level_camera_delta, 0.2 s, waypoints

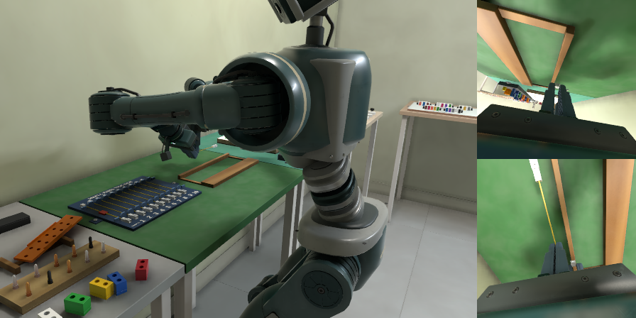R -133 384 1291, -1 100 -1, 87 0 -50, 1. L -136 381 1234, 36 69 62, -87 0 50, 9. Base. Camera 446, 1 30 95, 100 -4 0

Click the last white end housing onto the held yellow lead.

R503500498500500500499 L500500500500500500492 B500500500
